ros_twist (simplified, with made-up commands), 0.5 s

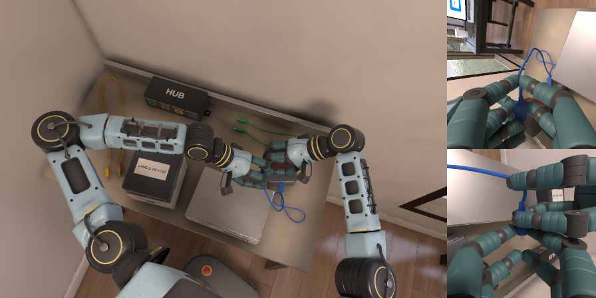R 463 132 242, -48 57 -67, -19 68 71, 9, tips 18 -12 131, 19 13 131, -19 7 130, -19 -7 130. L 412 117 247, 29 -69 -67, -40 55 -74, 0, tips 18 3 131, 19 -7 132, -19 -13 131, -19 12 131. Base. Camera 156 40 1084, 29 23 -93, 63 -77 0

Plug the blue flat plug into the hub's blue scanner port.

right_twist: {linear: {x: 0.000, y: 0.000, z: 0.000}, angular: {x: 0.00, y: 0.00, z: 0.00}}
right_gripper: {position: 0.028}
right_thumb: {thumb_x: 0.000, thumb_y: -0.020, thumb_z: 0.001}
right_index: {index_x: 0.000, index_y: 0.018, index_z: 0.001}
right_middle: {middle_x: 0.000, middle_y: 0.028, middle_z: 0.003}
right_ring: {ring_x: 0.000, ring_y: -0.028, ring_z: 0.003}
left_twist: {linear: {x: 0.000, y: 0.000, z: 0.000}, angular: {x: 0.00, y: 0.00, z: 0.00}}
left_gripper: {position: 0.000}
left_thumb: {thumb_x: 0.000, thumb_y: 0.000, thumb_z: 0.000}
left_index: {index_x: 0.000, index_y: 0.000, index_z: 0.000}
left_middle: {middle_x: 0.000, middle_y: 0.000, middle_z: 0.000}
left_ring: {ring_x: 0.000, ring_y: 0.000, ring_z: 0.000}
cmd_vel: {linear: {x: 0.000, y: 0.000}, angular: {z: 0.000}}
